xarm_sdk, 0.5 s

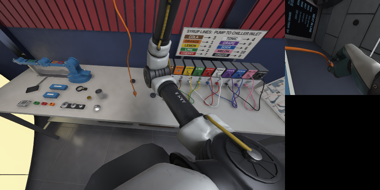R 507 -135 743, 97 21 15, -26 73 63, 1, tips 15 35 124, 16 59 125, 7 45 63, -10 43 56, -22 42 51. Base. Head -25 48. Camera 79 -37 600, 58 -28 -76, -42 -91 1
arm.set_servo_cartesian([506.6, -135.0, 743.2, 76.3, 49.8, 91.9])
arm.set_gripper_position(13)
arm.move_thumb(15.4, 35.5, 124.0)
arm.move_index(15.7, 58.7, 125.2)
arm.move_middle(6.7, 45.2, 63.2)
arm.move_ring(-10.0, 43.2, 55.6)
arm.move_little(-22.0, 41.8, 51.0)
base.move(0.0, 0.0, 0.0)
head.move(-25.0, 48.0)

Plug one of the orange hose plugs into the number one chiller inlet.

arm.set_servo_cartesian([516.7, -129.3, 723.9, 79.9, 50.7, 95.7])
arm.set_gripper_position(5)
arm.move_thumb(20.8, 68.7, 107.9)
arm.move_index(22.7, 26.7, 108.2)
arm.move_middle(6.7, 45.1, 63.0)
arm.move_ring(-10.1, 43.4, 55.4)
arm.move_little(-21.6, 41.8, 51.2)
